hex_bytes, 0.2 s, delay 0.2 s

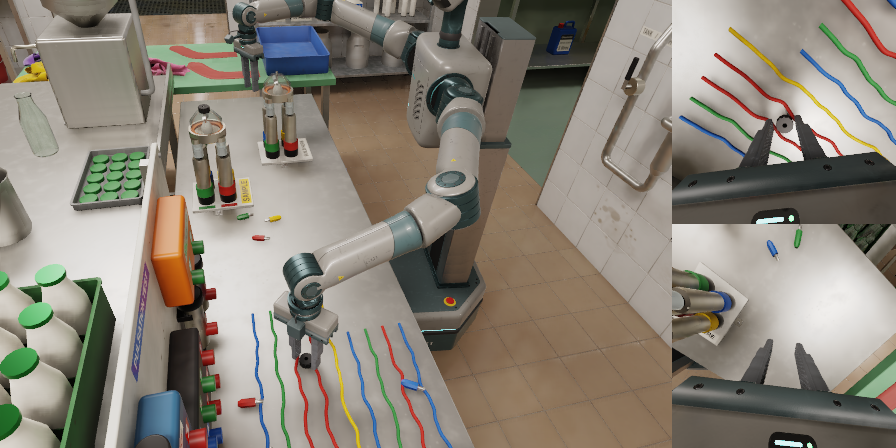R -301 710 1685, 0 100 0, -69 0 73, 41. L -36 870 585, 0 100 0, 87 0 -50, 40. Base. Camera 888, 2 64 77, 100 -4 0

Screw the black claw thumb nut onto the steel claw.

800800800800800800AE28007FC77A7FE8097FFCF7800800800
